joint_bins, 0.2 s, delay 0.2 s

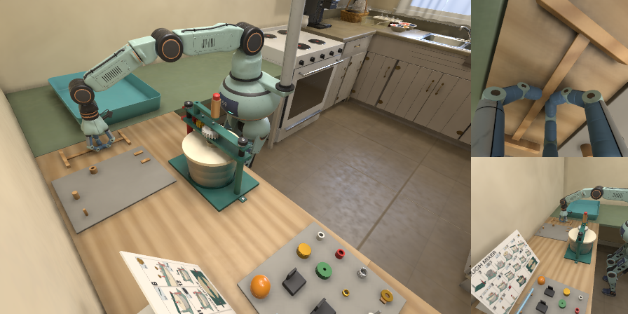R joints 9 78 34 1 62 -100, 677 -114 2, 0 1 -100, 0 100 1, 9, tips 0 -22 133, 6 6 132, -6 6 132. Torso joints 306. Base. Camera 828 817 661, -55 -53 -64, -74 67 7

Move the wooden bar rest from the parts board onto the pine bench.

128 128 128 128 128 128 0 128 128 128 128 128 128 128 128 128 128 128 128 128
